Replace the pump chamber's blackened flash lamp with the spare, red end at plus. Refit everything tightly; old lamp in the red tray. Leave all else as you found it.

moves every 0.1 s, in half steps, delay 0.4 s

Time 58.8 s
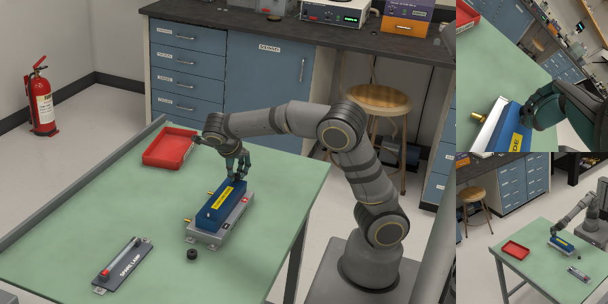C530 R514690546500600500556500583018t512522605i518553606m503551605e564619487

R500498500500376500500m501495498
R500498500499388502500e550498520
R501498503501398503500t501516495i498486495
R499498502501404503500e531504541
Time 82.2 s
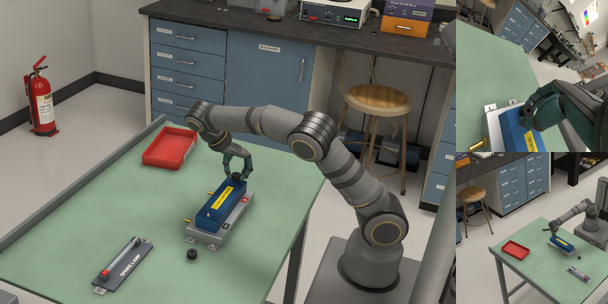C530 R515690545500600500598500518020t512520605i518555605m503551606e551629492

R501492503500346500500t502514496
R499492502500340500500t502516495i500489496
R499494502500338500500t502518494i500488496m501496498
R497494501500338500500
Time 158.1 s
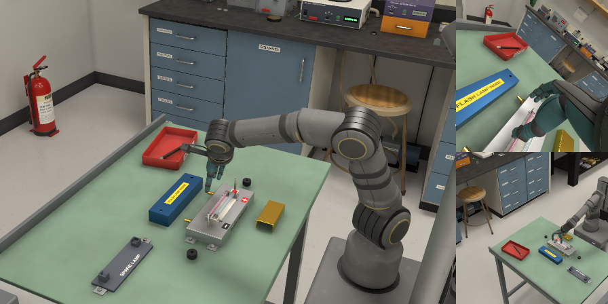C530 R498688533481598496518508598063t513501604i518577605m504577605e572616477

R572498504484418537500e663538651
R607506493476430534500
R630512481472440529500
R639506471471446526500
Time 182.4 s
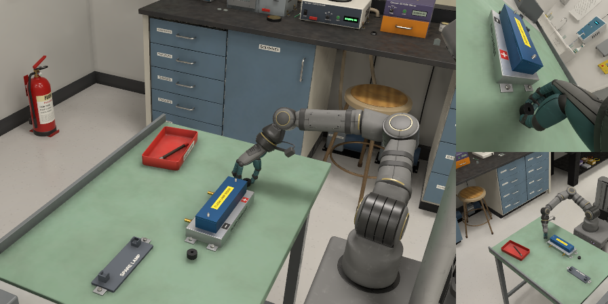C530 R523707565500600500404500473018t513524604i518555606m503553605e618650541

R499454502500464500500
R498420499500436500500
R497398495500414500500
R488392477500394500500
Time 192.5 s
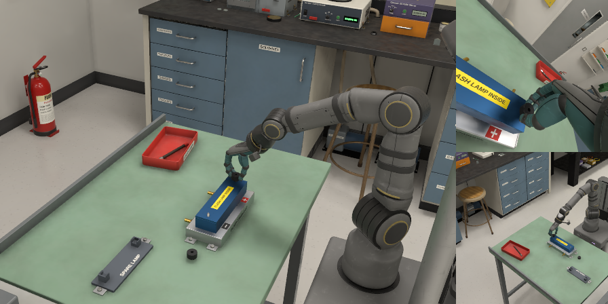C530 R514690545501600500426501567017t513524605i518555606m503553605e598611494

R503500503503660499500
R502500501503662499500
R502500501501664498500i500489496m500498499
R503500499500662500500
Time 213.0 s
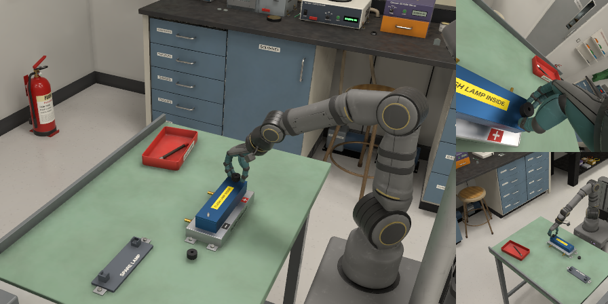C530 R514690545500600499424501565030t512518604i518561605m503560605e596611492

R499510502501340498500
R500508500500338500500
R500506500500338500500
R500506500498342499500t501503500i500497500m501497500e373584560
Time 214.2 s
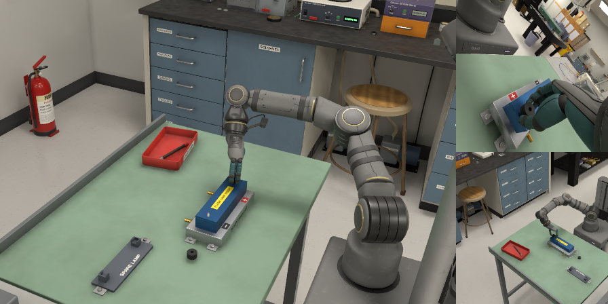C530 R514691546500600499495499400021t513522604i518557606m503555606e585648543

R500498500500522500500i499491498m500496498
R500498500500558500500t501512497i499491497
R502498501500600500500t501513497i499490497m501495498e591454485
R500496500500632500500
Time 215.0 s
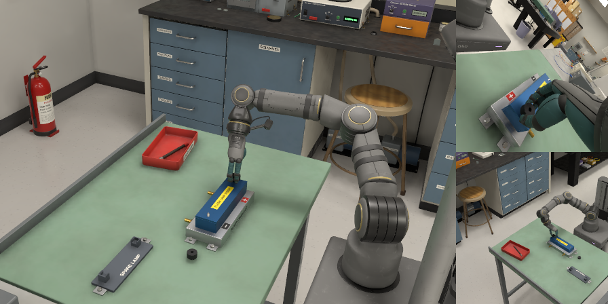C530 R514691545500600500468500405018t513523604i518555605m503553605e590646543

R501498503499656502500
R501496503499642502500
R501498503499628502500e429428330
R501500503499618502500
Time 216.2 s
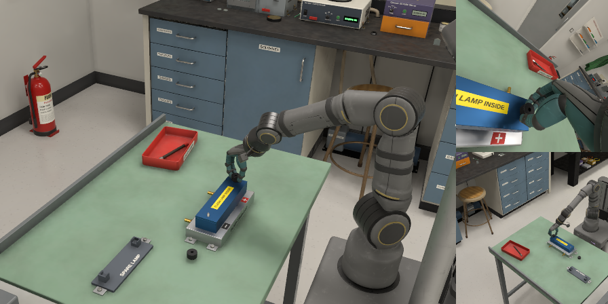C530 R514691545501600499446502584017t513524604i518555606m503553605e594611491

R502500501501664498500
R502500501501664498500m500495499
R501500498500650500500
R501498498500620500500t508520494
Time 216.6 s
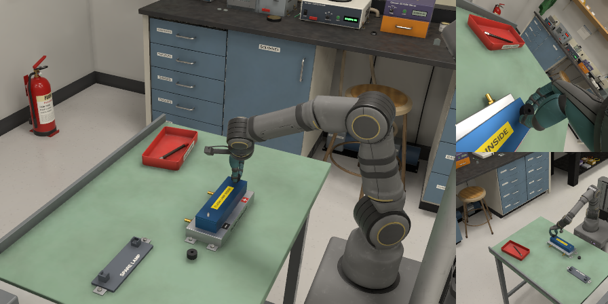C530 R514691546500600499524501597017t513523605i518553605m503552605e578613487

R501498498498582499500t506511498i500495498m500497499
R500498500498546499500t503500500i500499500m500499499
R500498500498518499500t503498500i500501500m500501499
R500498500500498500500t503498500i499502500m500502499
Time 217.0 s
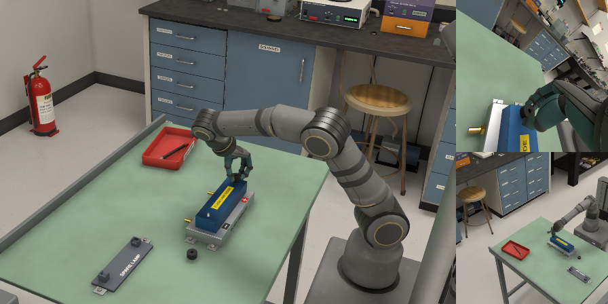C530 R514691546500600501590500544016t506523604i518552605m503551605e557624488

R498496499500478500500t503498500i499502500m500502500
R500496500499452502500t501498500i500503500m500503500
R500496500499424502500t503495500i500506500m500507500
R500498500500394500500t503497501
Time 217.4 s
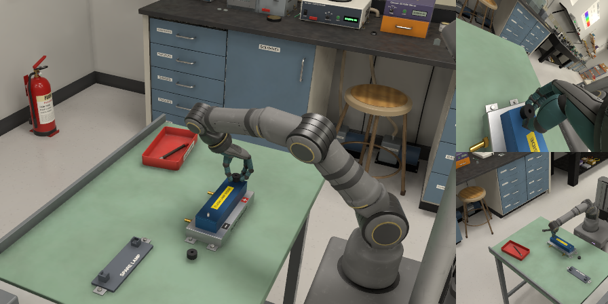C530 R515691546500600500598500519020t506520604i518553605m503553605e550630491

R500498500500372500500t504499501m501505501
R500498500500360500500
R500498500500354500500t502501500i500501500
R498500499500354500500
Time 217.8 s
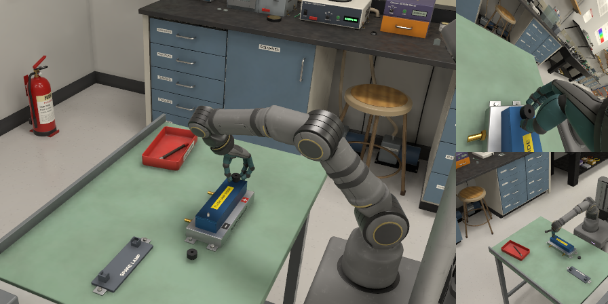C530 R515691546500600500589500545028t509517604i518558605m503558605e554626489

R496500499500362500500t501507500i500495500m500495500
R499500497500380500500t501506500i500495500
R498500499502410501500t500506500i500495500m500494500
R500500500502446501500t500500499i500495500m500494500
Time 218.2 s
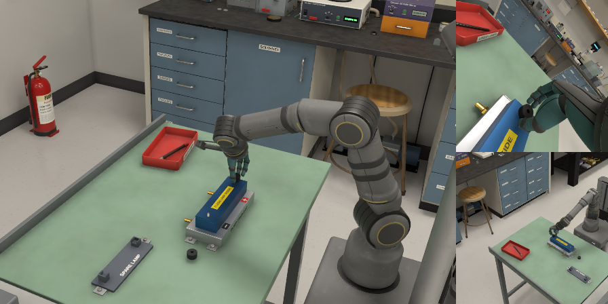C530 R515690546500600500534500594031t512517605i518561605m504561606e570616486

R499500502i500499500m500494500
Rt500499500m500494500
Rt500502500i500497499m500499499
Rt501510498i500492498m500497498
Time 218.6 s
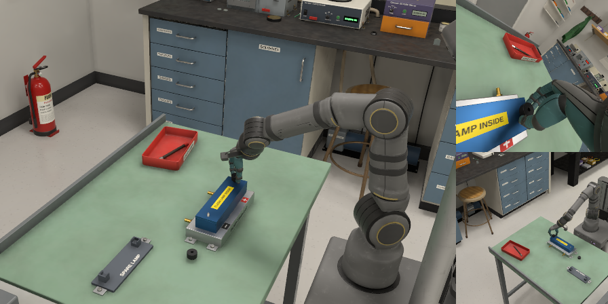C530 R515691546500600500471500596021t513522605i518556605m504555606e587612489

R500500500498504499500t501515496i500489497m500496497
R500500500498528499500t501513497
R500500500500560500500t501513497i499490497m500495498
R497500501500598500500
R499498502500628500500t502514496i499489497
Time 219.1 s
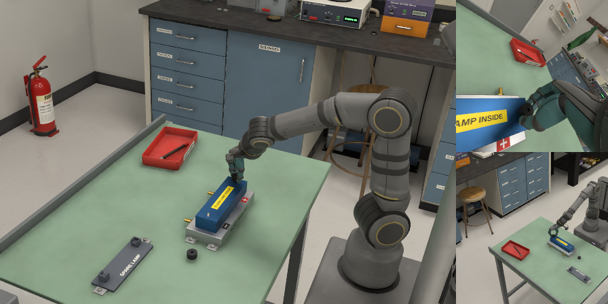C530 R515691546500600501465499594019t513522604i518555605m504552605e590611489

R499498502500646500500t504515496
R500500500502654501500t507517495i499489497m500496499e362556485
R498500499502656501500t510518494i499489496m500496499
R496500501500654500500t512518494m500498499
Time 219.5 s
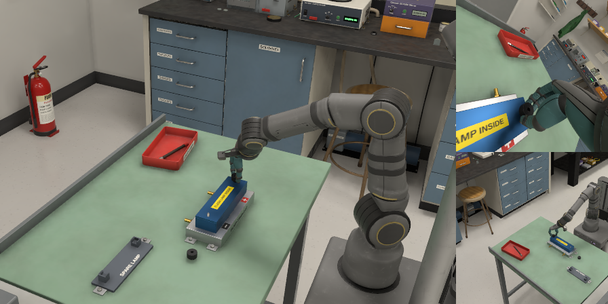C530 R515691546500600500490500599017t511523604i518554605m503551605e584612488

R493498502500632500500t510517495i499488496m500496499
R492498504500602500500
R494498504500562500500
R496500507500532500500t512514496i498486495m500496498
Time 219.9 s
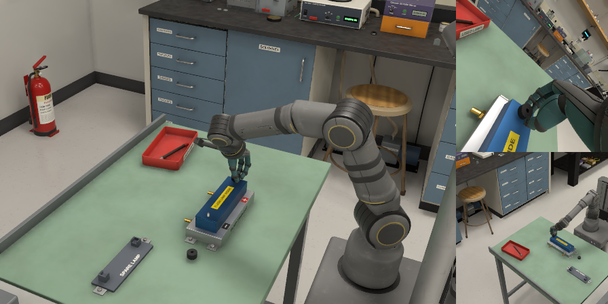C530 R516691546500600500565500576011t504526603i518552605m503548604e564619486

R495498509
R495498509
hold
hold
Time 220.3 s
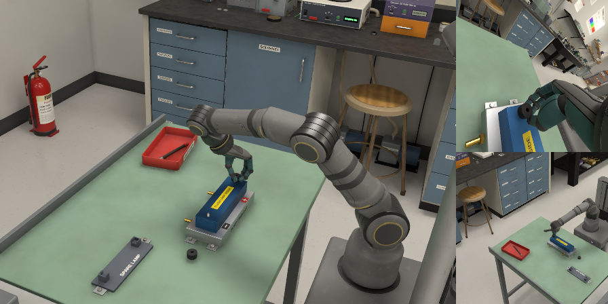C530 R515691545500600500597500523005t502531601i519552605m503546604e551629490

R499500504500500500500
hold
hold
hold
R499500502500500500500
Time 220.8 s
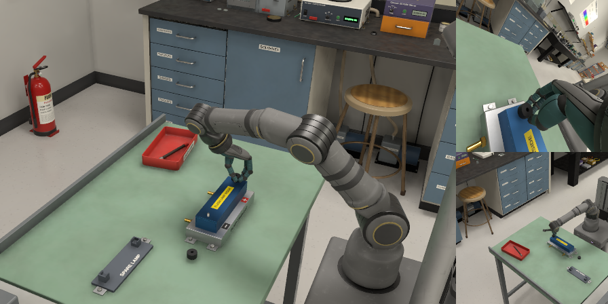C530 R515691545501600500598499518004t501532601i518552605m503545603e550630490

hold
hold
Ri499486495m501497500
hold
hold
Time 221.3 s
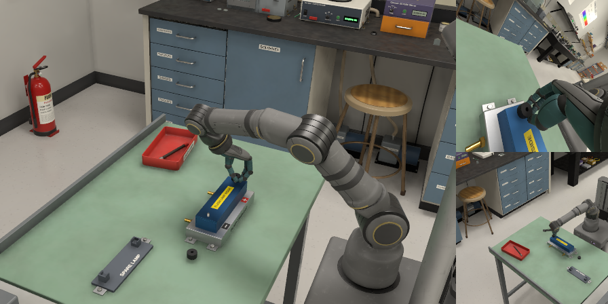C530 R515691544501600501598499517003t503533601i518551605m503544603e550630490

R497500510t509511497i500487496m500499500
R496498513499498502500t508503500i500494498m500505501
R493496517499498504500t508490503i501506500m499514502
Rt508484503i500512500m500515501
Rt509483503i500512500m500515501
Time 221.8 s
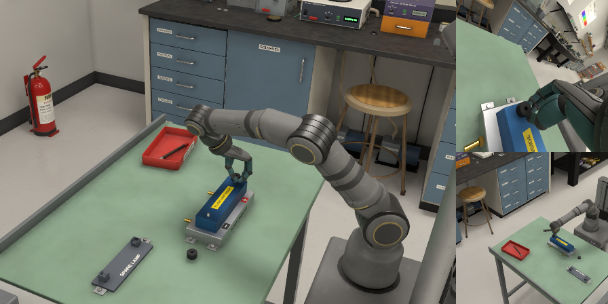C530 R516691544502600501598498517001t505533601i517551605m504543603e550629490

R499500508t509487500
Rt503495500i500503500
Rt500499500m500502500
Rt498502500i500499500
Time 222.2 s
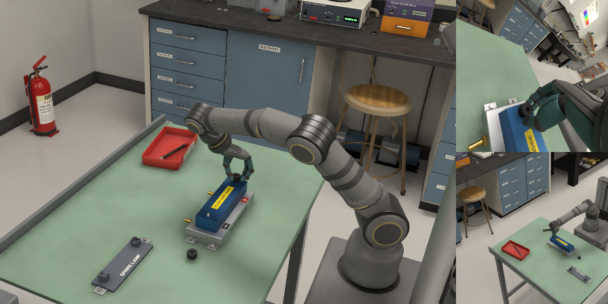C530 R515690545500600501598500518024t509521604i518559606m504556605e550630490

hold
R499494502500496500500
R499480502500480500500
R499462497500458500500i500499500
R497448491500432500500t500506499i500495499m500498499
R490444474500410500500t500503500i500498500m500498500
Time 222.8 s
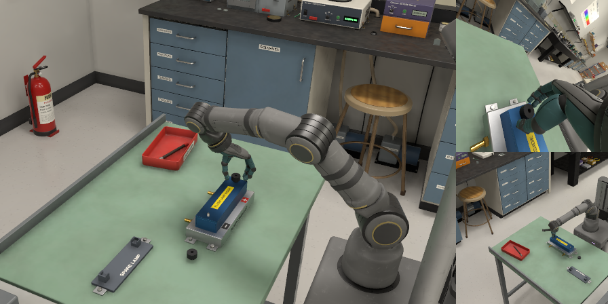C530 R515690546500600500598500518036t513514605i517564606m504563605e550630491

R477456446500392500500t500506499i500495499m500497499
R465474419500380500500t500499500i500501500m500500501
R457488400500372500500
R451496390500370500500t500498501
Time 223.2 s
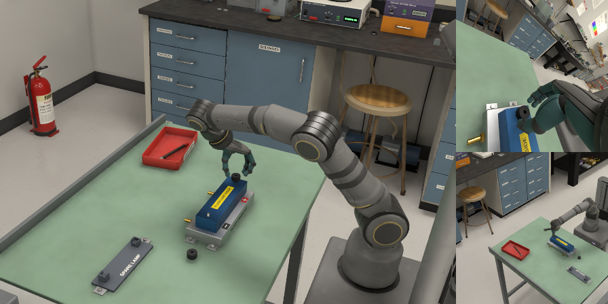C530 R514686545500600500594500535034t513516604i517562605m504563605e554626489

R451498385500370500500
R451500385500370500500m500499499
R451500385500370500500
R451500385500370500500
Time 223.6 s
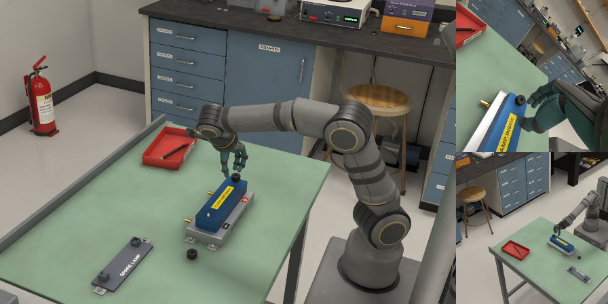C530 R511681537500600500563500578029t513519604i517560605m504561605e569617483

R451498385500370500500
R452500388498370499500
R453504392498368499500
R458512402497372501500
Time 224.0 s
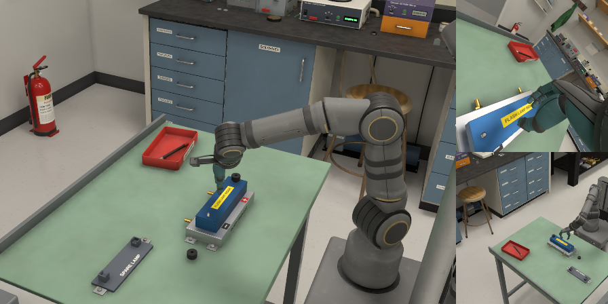C530 R502680516500600500486500599031t513518605i517561605m504561605e583612484

R466524424497384501500
R474534445497396501500
R480544464499406502500
R486552479499414502500
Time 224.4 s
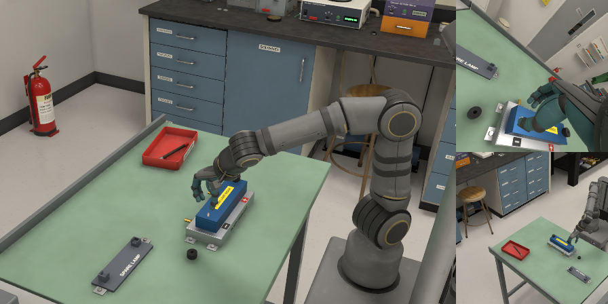C530 R494681498501600500424501565031t513518605i517561605m504561605e591611486

R489556490499420504500
R492556498499428504500
R494550500499438504500
R496540501499450504500
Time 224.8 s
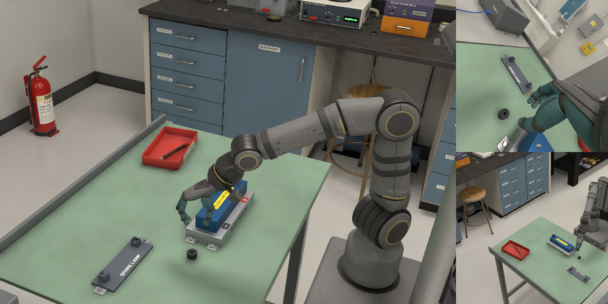C530 R490685487502600500401502515031t513518605i517561605m504561605e589611486

R497528501499466502500
R499516502499480502500
hold
hold
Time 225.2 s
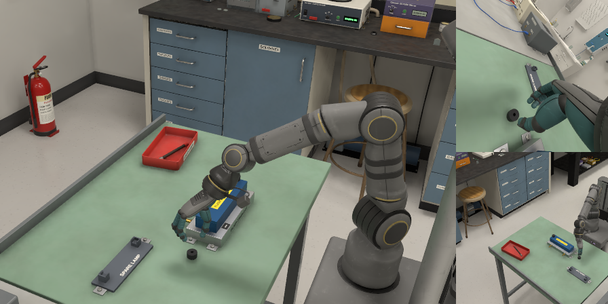C530 R489695485501600501405501468031t513518605i517561605m504561605e581612484

hold
hold
R500514500
R499528497
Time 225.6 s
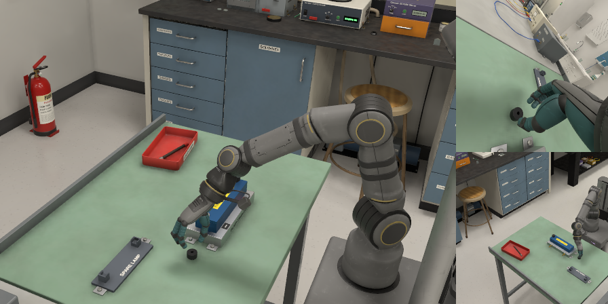C530 R488698485499600500411500454031t513518605i517561605m504561605e577614484

R499538497
R499540497
R500534500
R500526500t500504499i500498500m500498500e482506490
R499516502t500506499i500496500m500496500e488504492
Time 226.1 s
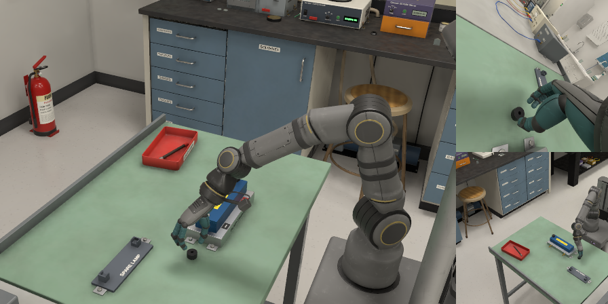C530 R488700485499600500411500454031t513518605i517561605m504561605e576614483

Rt500505500i500496500
Rt500503500i500496500m500496500
Rt500503500i500496500m500496500
Rt500499500i500495500m500496500
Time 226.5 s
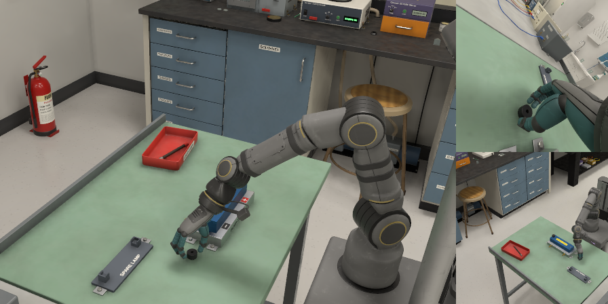C530 R488706484500600500411500454030t513518605i517561605m504560605e573615483

Ri500501500m500496500
Rt500506499i500498499m500500499
Rt501513497i500494498m500499499
Rt501513497
Rt501510497m500497499
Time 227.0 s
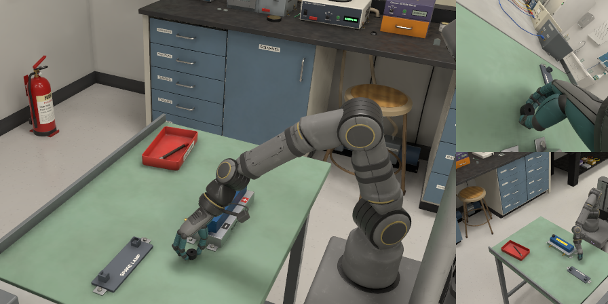C530 R488707484499600500411500454021t513522605i517556605m504555605e572615482

Rt501510497i500492498m500496499
hold
Rt501511497
Ri499492498
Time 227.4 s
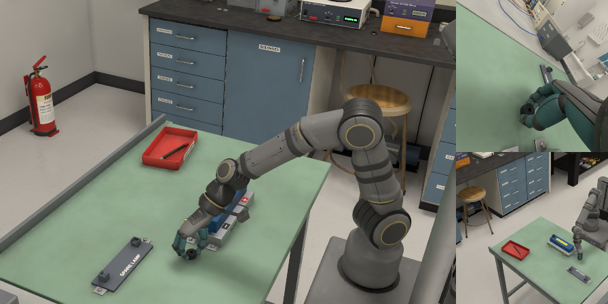C530 R488707484499600500411500454019t513524604i518555605m504555605e572615482

hold
Rt501512497
hold
Ri499491498m500496499
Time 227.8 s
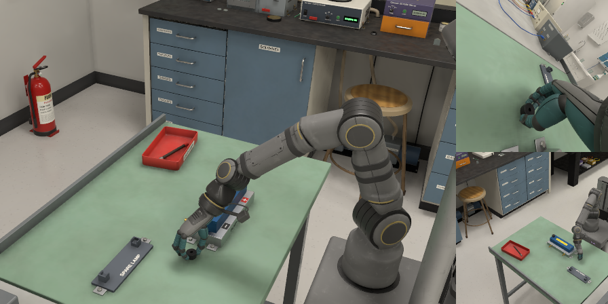C530 R488707484499600500411500454018t513524604i518555605m504555605e572615482

R502490501501492498500t501513496i499491497
R502474501501476498500
R500448500500454500500t501514496m500495498
R499424502498432499500i500490497
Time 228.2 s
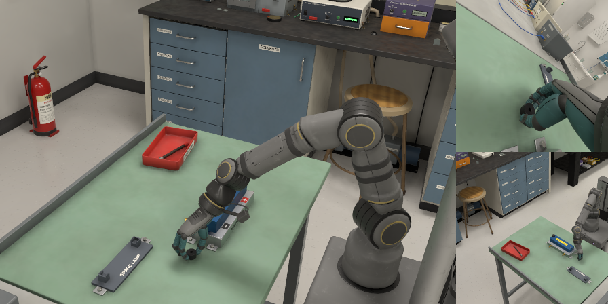C530 R488707484499600500411500454018t513524604i518555605m504555605e572615482

R501406509498412499500
R507400519500396500500t501515495
R515412538500388500500
R525434560500388500500
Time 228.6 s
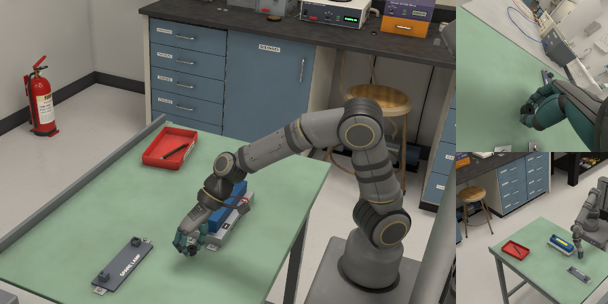C530 R488702484500600500419500442018t513524604i517555605m503554605e572615482

R534460578499394497500
R538482586499404497500
R534494578498416499500e445542528
R527502566498428499500
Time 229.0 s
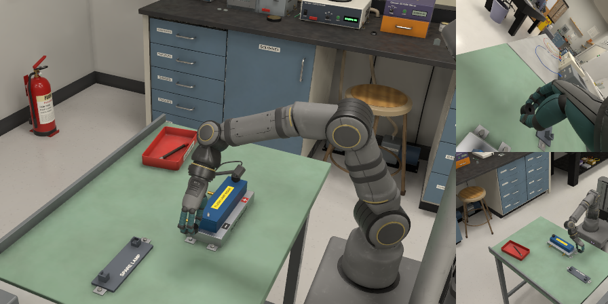C530 R489687487499600500462500408017t513525604i518555605m503554605e568617485

R520508549500444500500
R514514534501458498500
R508514520500472500500
R505510510500484500500
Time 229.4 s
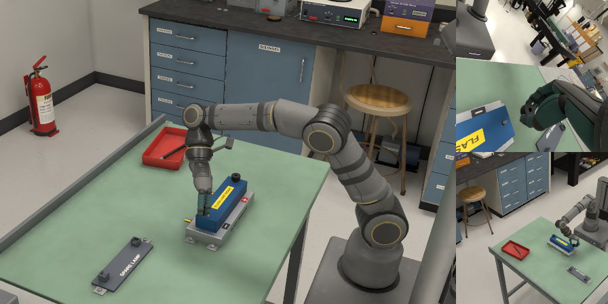C530 R495684500500600500513500401017t513525604i518555605m503554605e558623490

hold
hold
hold
R501508503
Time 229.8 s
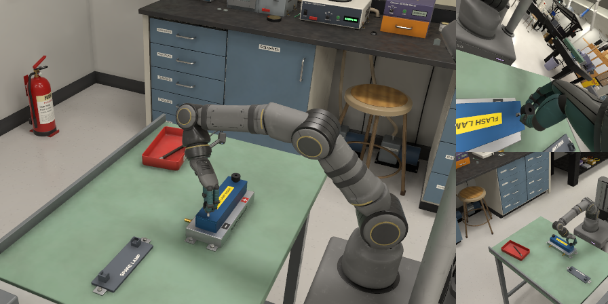C530 R497686505500600500536500407017t513525604i518555605m503554605e553627492

R503516505
R502520507
R503518505
hold
hold
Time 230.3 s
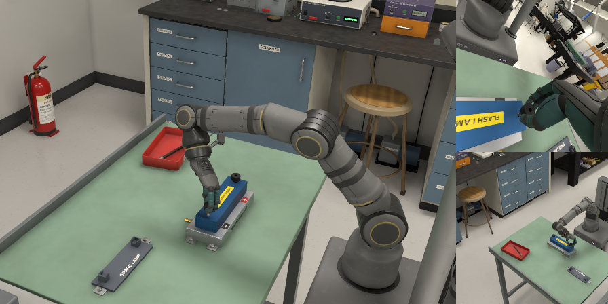C530 R497686505500600500538500407017t513525604i518555605m503554605e553628492

hold
hold
R501500503500540500500
R502500501500582500500t503514496m501494498
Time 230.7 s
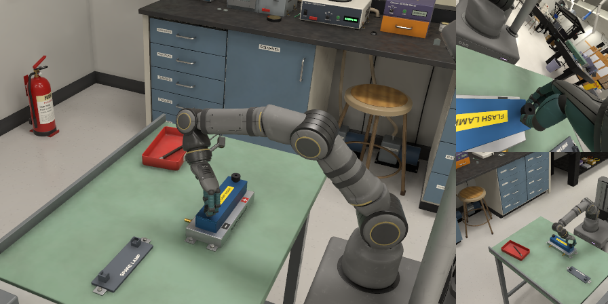C530 R497689506500600500538500407017t512525604i518555605m503555605e552628493

R504500501500622500500
R503500499500646500500
R503500499500658500500
R503500499500662500500
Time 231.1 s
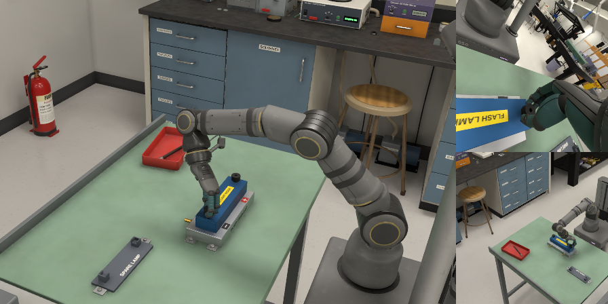C530 R497690506500600500538500407017t512525604i518555605m503555605e553628493

R503500499498664499500
R503502499498660499500
R502502501497640501500
R502500501499618502500
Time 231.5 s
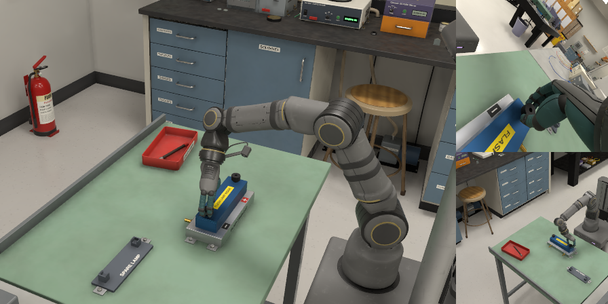C530 R497690505500600501465501406017t512525604i518554605m503555605e566618490

R502500501501598504500
R500500500501590503500
R500500500499586502500t503512496i499488496m501492497
R498500499499586502500
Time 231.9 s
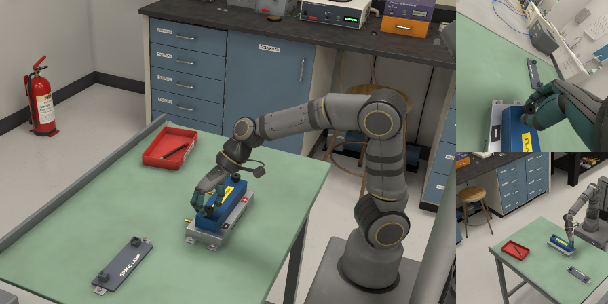C530 R497690505502600501406502466017t512526604i518555605m503556605e586612488

R498500499499586502500
R498500499501596503500
R497500501502614501500
R497500501502632501500
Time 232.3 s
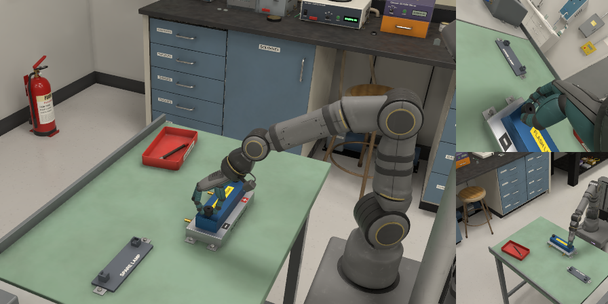C530 R497690505501600500401501517017t513526604i518556605m503556605e593611487

R497500503502648501500
R497500503504658501500
R497500503504662501500
R499500504504664501500
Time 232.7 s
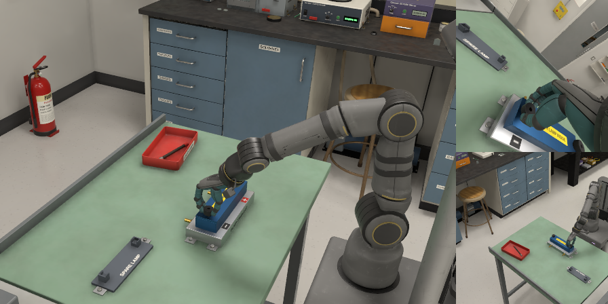C530 R497690504501600499422502563017t513526604i518555605m504556605e591611486

R499500504502664501500
R499500504501654498500t502515496i499491498m500495498
R499500504501626498500
R501500503501592498500t502510498i499494499m500496499
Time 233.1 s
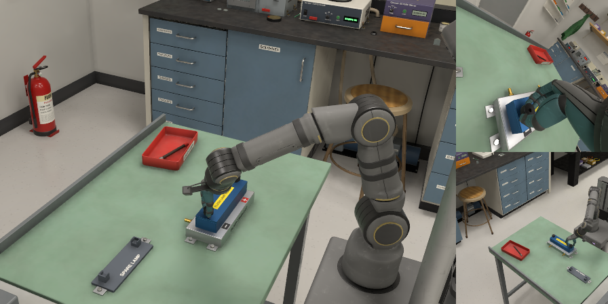C530 R497690505500600499493501600017t513524604i518554605m504554605e574615484

R504500501t501502499i500498499m500499499
R506500500t501499500i500500499m501500500
R506500500500502500500t501499500i500501500m500501500
R504500499500484500500t500499500i500502500m500502500
